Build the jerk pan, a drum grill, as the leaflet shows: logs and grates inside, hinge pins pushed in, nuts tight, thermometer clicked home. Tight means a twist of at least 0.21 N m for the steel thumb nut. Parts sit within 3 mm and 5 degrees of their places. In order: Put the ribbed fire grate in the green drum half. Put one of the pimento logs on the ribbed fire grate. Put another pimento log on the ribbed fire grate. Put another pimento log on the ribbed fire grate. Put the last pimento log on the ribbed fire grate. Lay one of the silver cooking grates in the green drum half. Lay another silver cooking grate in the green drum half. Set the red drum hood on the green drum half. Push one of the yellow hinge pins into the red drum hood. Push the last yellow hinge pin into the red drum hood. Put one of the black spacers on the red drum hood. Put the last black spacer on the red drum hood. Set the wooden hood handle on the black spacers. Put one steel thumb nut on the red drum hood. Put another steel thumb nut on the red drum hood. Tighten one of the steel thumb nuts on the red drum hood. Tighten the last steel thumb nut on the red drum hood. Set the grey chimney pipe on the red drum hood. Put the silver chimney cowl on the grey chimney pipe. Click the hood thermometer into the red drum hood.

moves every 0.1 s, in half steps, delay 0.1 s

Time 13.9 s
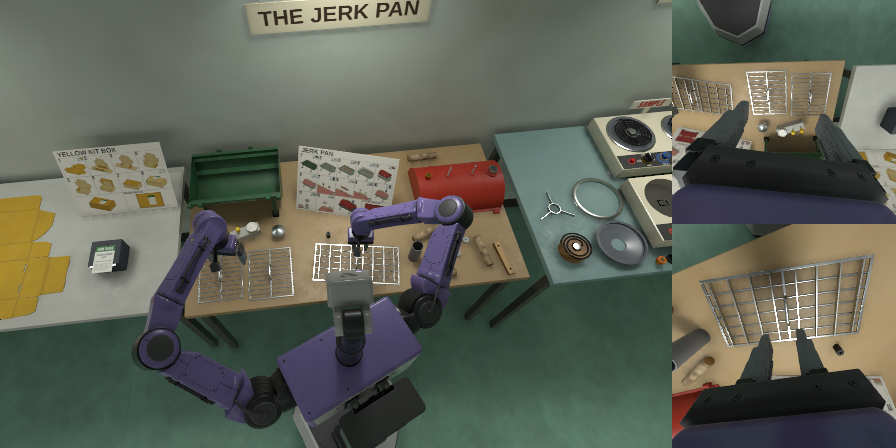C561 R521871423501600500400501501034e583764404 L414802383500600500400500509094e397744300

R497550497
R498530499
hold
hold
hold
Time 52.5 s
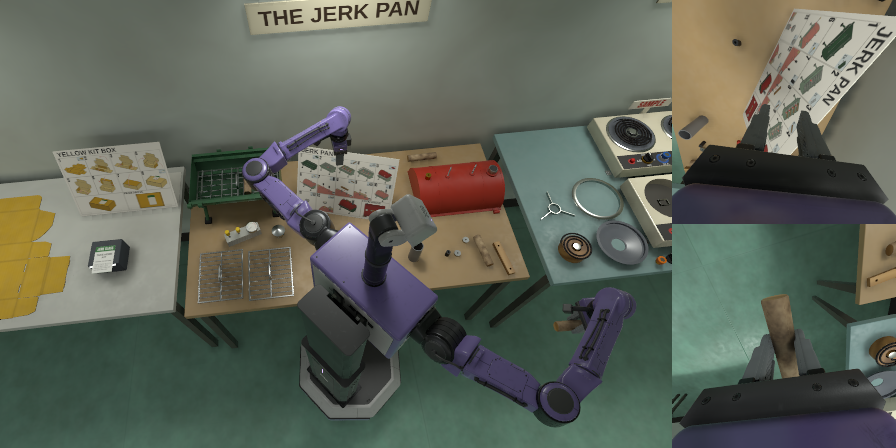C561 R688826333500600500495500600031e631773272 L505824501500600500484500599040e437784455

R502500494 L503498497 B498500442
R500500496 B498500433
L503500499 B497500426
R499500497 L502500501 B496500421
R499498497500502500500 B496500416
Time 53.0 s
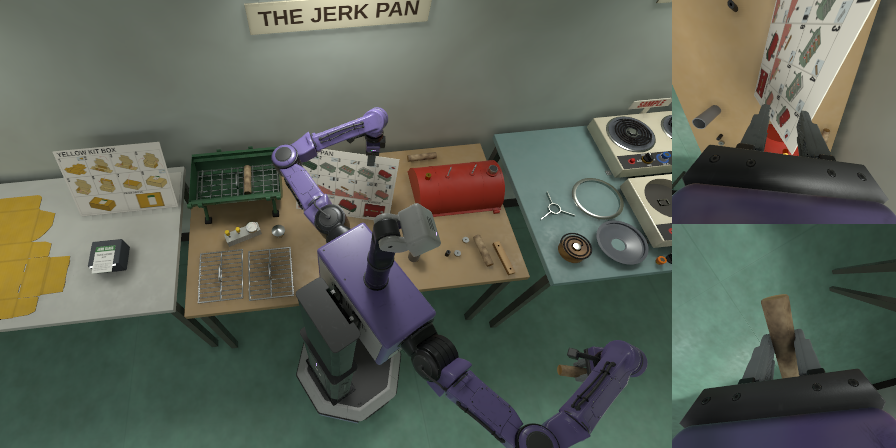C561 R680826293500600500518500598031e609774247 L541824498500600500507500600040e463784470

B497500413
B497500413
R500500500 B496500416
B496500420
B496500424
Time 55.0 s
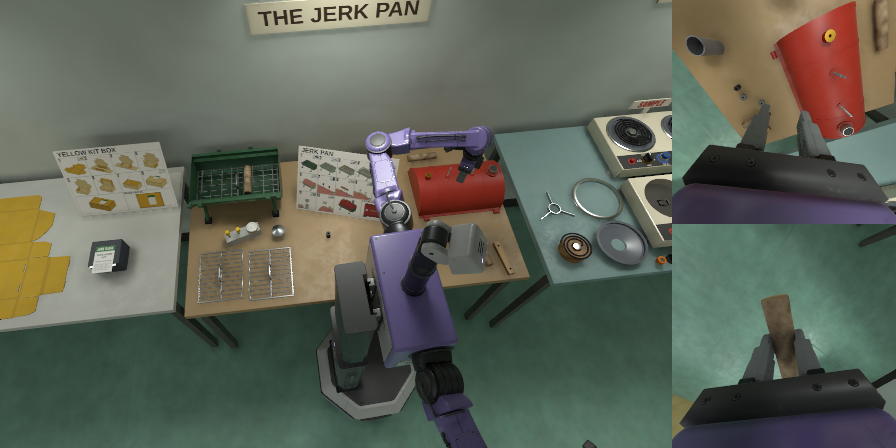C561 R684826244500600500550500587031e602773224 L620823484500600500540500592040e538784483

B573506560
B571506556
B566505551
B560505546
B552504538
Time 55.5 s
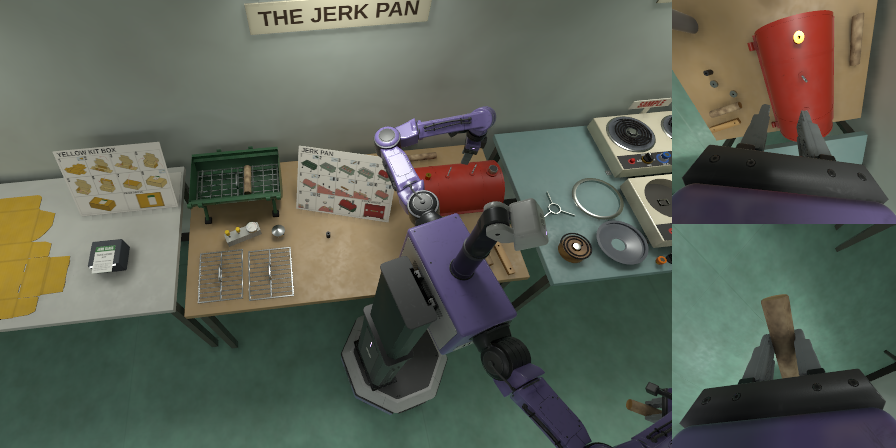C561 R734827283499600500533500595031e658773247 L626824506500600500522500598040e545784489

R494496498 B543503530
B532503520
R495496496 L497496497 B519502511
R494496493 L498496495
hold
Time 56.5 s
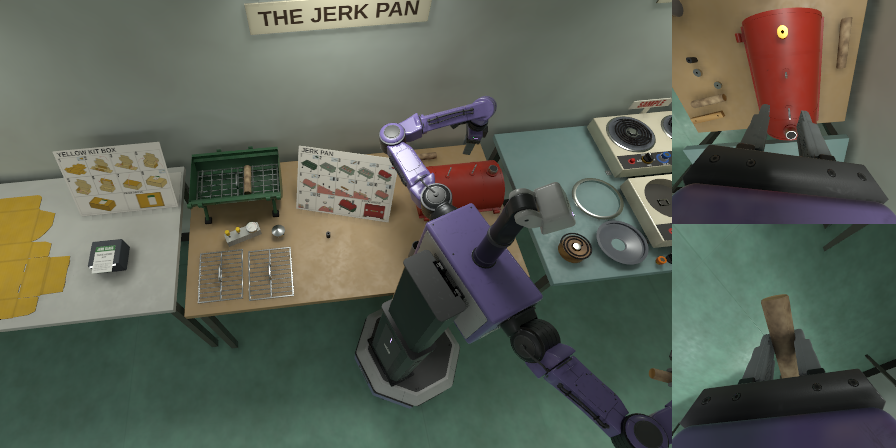C561 R751826299500600500526500597031e677773258 L629824514500600500515500599040e549784492

hold
L498498499
hold
hold
L493512512500498500500 B500500500
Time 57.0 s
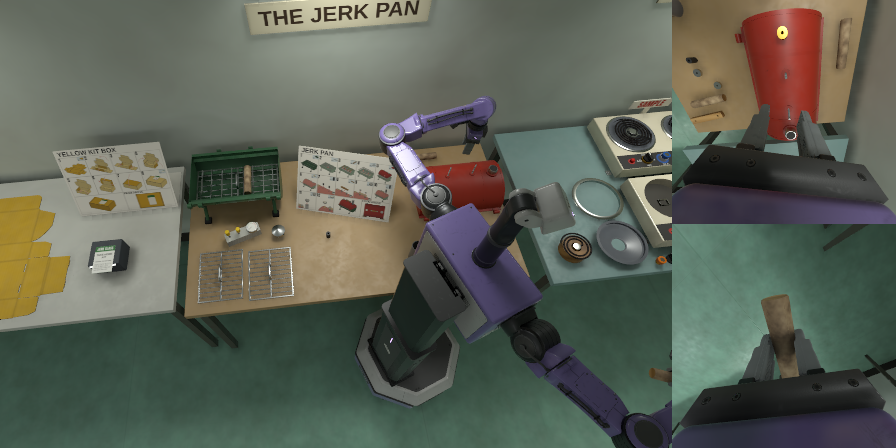C561 R751826299500600500526500597031e678773258 L628823514500600500515500599040e549784492

L481524525500496500506
L465546549500492500500
L453564567500490500500
L444580585500486500500
L439588592500486500500
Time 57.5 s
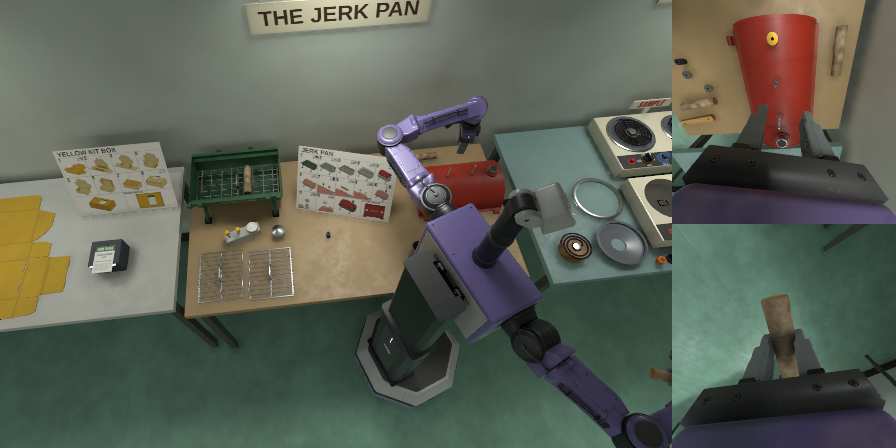C561 R751826299500600500526500597031e678773258 L622832523500600499510501599046e546786491

L436590595500484500500
L436590595502484501500
L436590595503484499500
L436592595503484499500
L439594594503484499500
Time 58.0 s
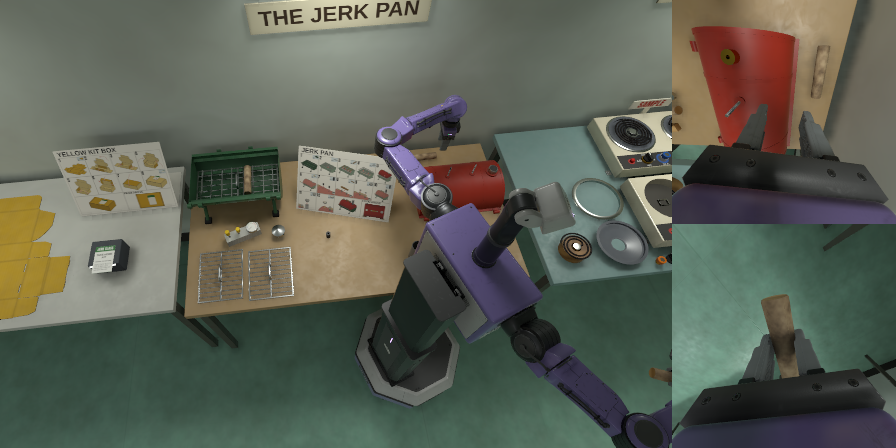C561 R751826299500600500526500597031e678773258 L610850542500600499499501600046e545787490

L439598592502484501500
L443602587502484501500
L449604579502484501500
L461596560503486499500
L473584541503490499500
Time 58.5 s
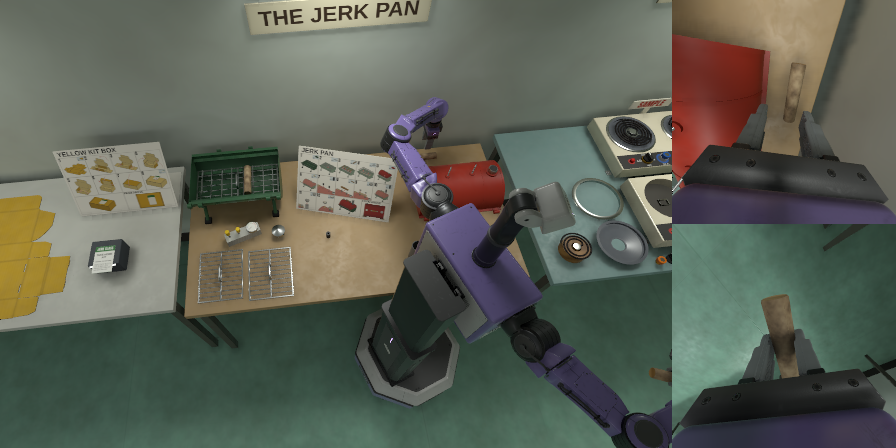C561 R751826299500600500526500597031e678773258 L599871559499600499488501599046e555787495

L487566523503494499500
L496552509
L501532503
hold
hold
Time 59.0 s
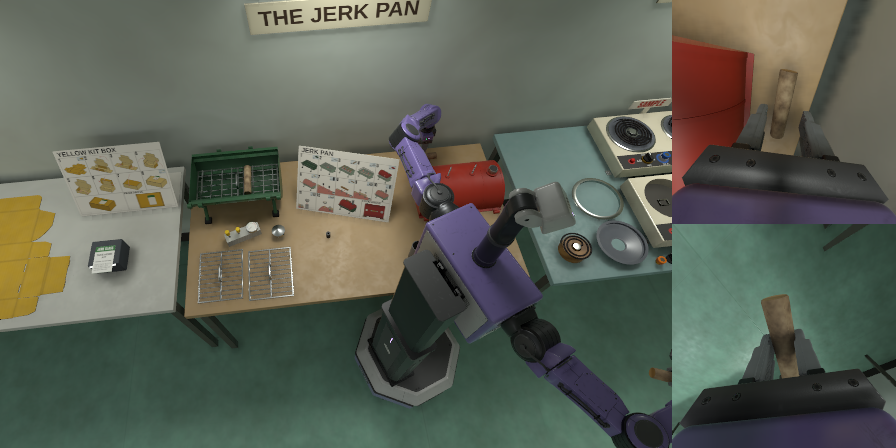C561 R751826299500600500526500597031e678773258 L598881562500600500486500599046e561788497

hold
L498500499
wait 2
L502516501
L506532502
L508554501
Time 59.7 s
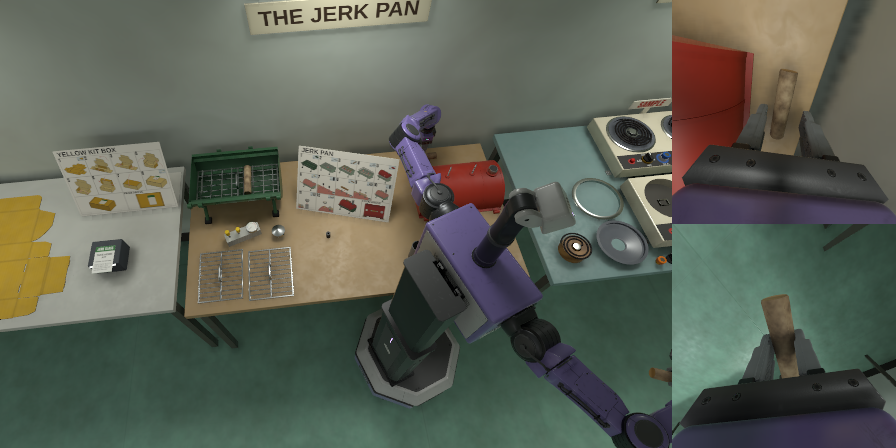C561 R751826299500600500526500597031e678773258 L598882562500600500486500599046e562788497

L510568502
L508570501
L504564501
L502550501
L500538500
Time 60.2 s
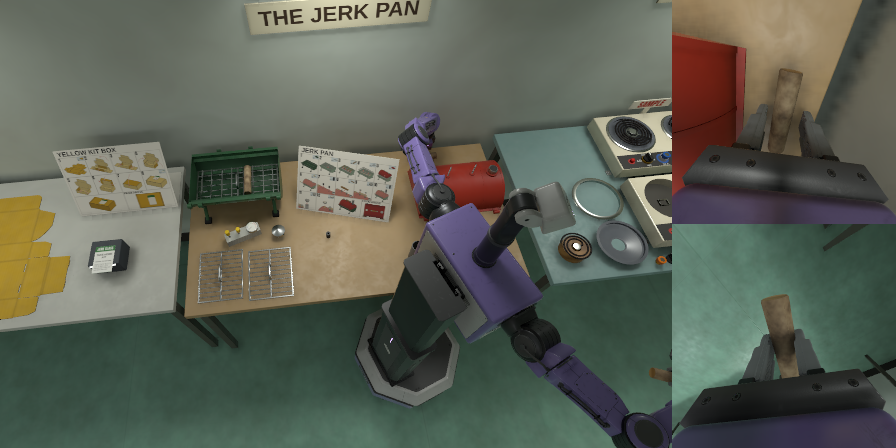C561 R751826299500600500526500597031e678773258 L599894562500600500486500599046e572793498

L500524500
hold
hold
hold
hold
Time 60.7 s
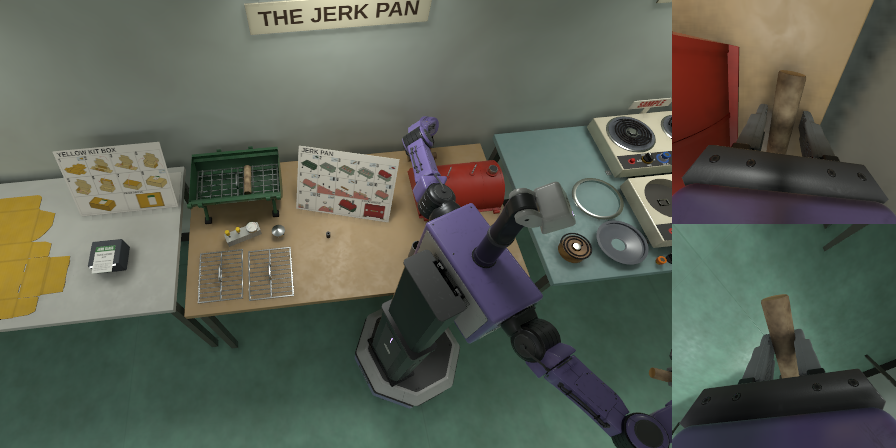C561 R751826299500600500526500597031e678773258 L600898562500600500486500599046e574795498

L500500500500500500460
L500500500500500500460
L500500500500500500460
L500500500500500500490
L500500500500500500490
L500500500500500500490
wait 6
L499500502
hold
hold
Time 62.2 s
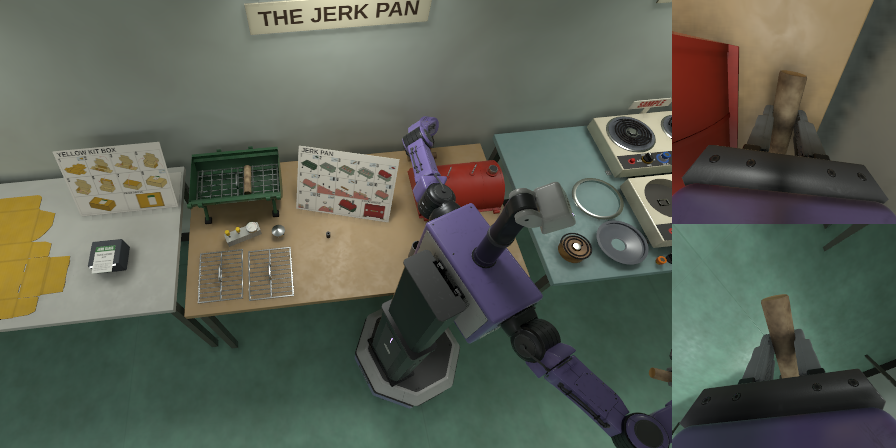C561 R751826299500600500526500597031e678773258 L600898562500600500486500599031e574795498

hold
R500488500 L500482500
R500478500 L501458498
R500470500e502502501 L507422494
R498470499e502502501 L517394485
R499480497 L530374473
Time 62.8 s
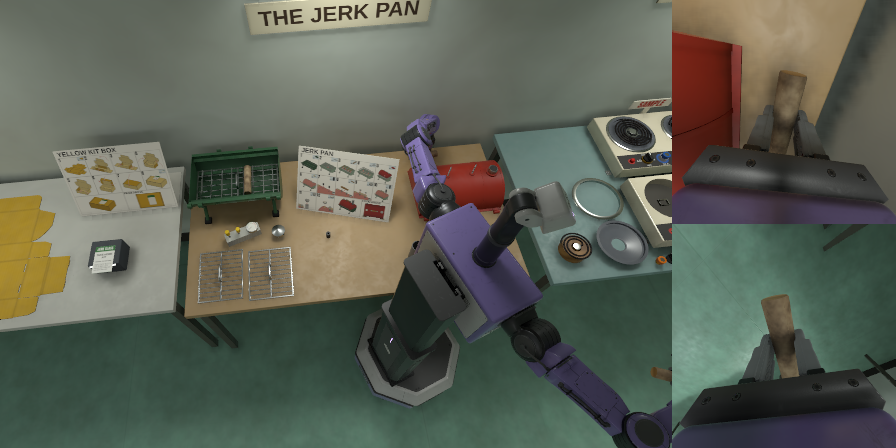C561 R751823299500600500526500597031e678773258 L600891562500600500486500599031e567790498

R499488497 L543366463
L552366456
L556368451
L559370450
L562370447
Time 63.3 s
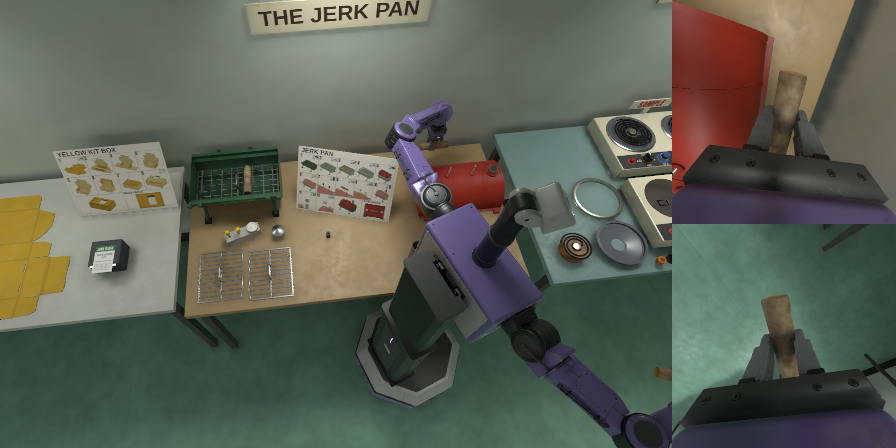C561 R751821299500600500526500597031e678773258 L609866554500600500486500599031e554786494

L562372447
L563372446
L565374446
L565372444
L565372444
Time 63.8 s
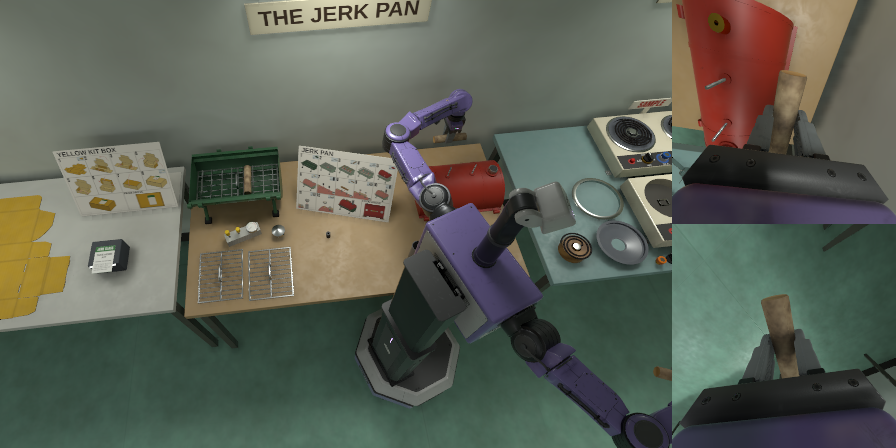C561 R751821299500600500526500597031e678773258 L621840544500600501485499599031e553785494

L565372444
L563376446
L560384449e542472515
L549404457
L537430467
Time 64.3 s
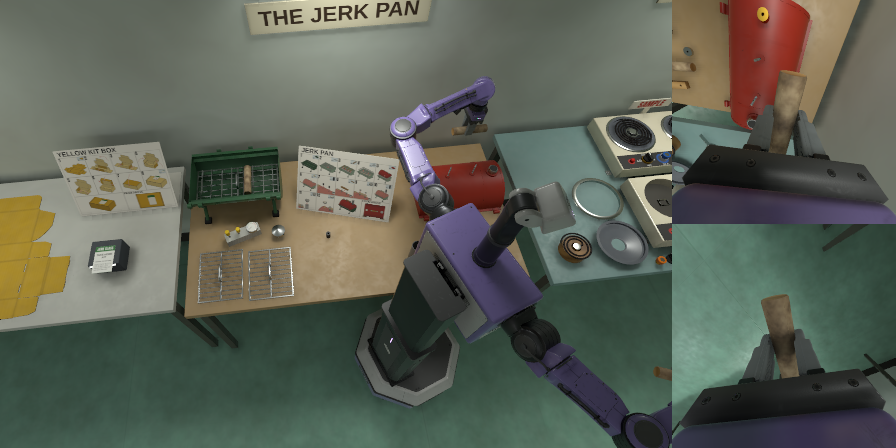C561 R751821299500600500526500597031e678773258 L633816533500600500485500599031e561779496

L521458480
hold
hold
L500498500
hold
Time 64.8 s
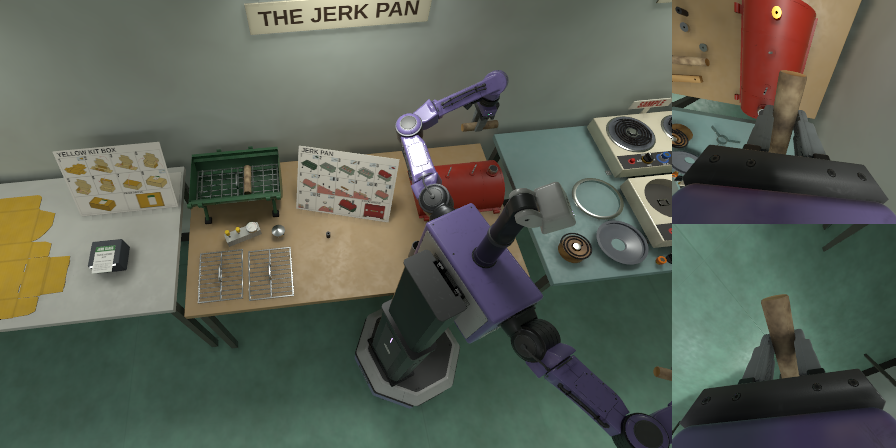C561 R751821299500600500526500597031e678773258 L637809530500600500486500599031e563777497

hold
L500500500 B499500502
B494500508
B487500517
B479499528
R494496500 L490496498 B472499538
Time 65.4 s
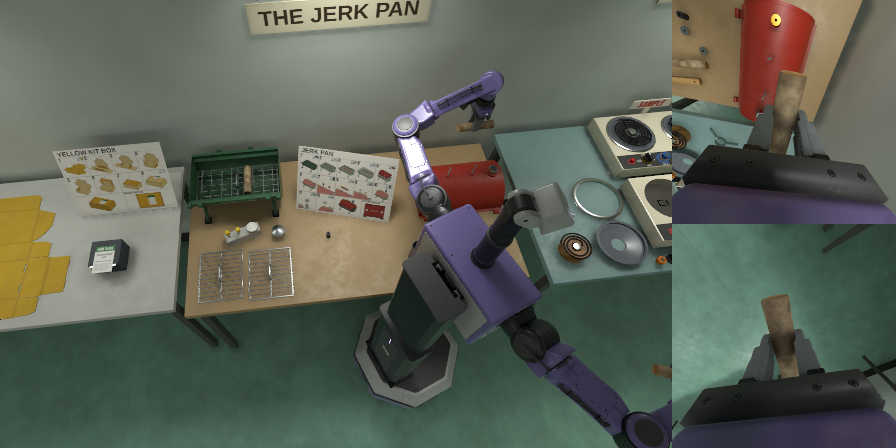C561 R750822303499600500522500597031e678773259 L628809529499600500482500598031e555777494

R495496502 B465498547
L494498500 B459498554
B454497562
R498498499 L496498499 B449497568
R498498499 B444496574
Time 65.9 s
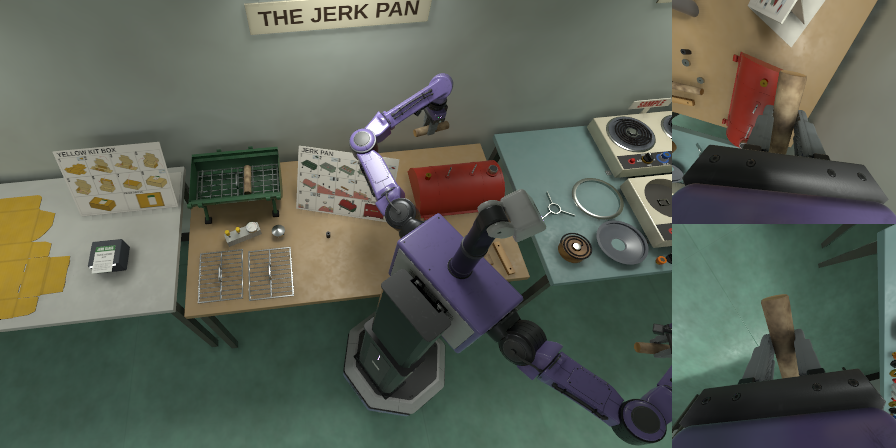C561 R741821324500600500503500600031e679773267 L577809522500600500463500593031e512777473

B439495579
L495496496 B436495583
B434495585
B433494586
B432494589
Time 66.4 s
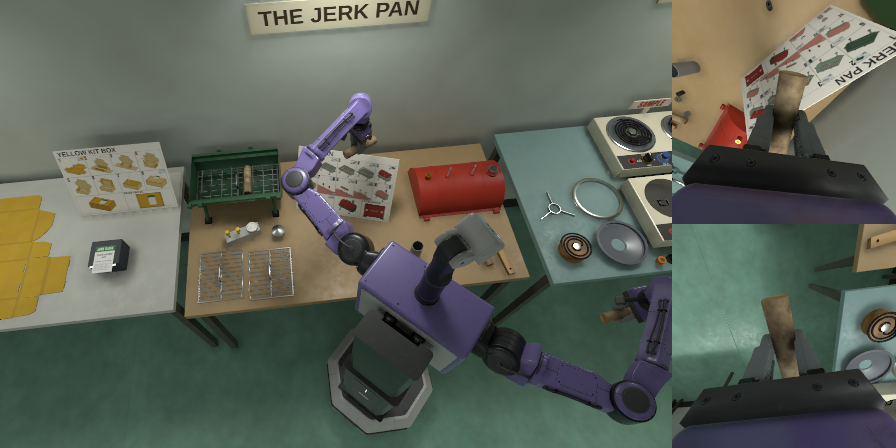C561 R719821350500600500474500597031e676772278 L505809493500600500438500579031e458778428

L501498498 B432494589
B433494585
B435494584
B437495580
B440495576
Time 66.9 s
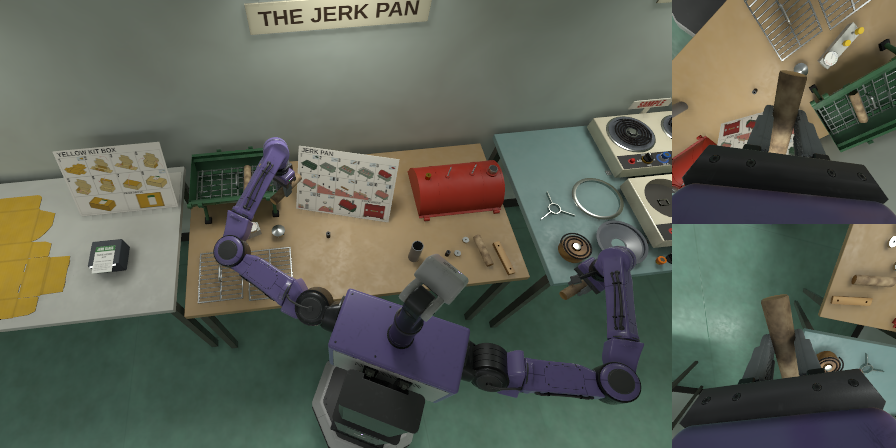C561 R690821370500600500447500585031e671772289 L442809442500600500417500556031e417778365

B444495571
B449496566
L504500501 B455497557
B461497550
R504502501 B467497543
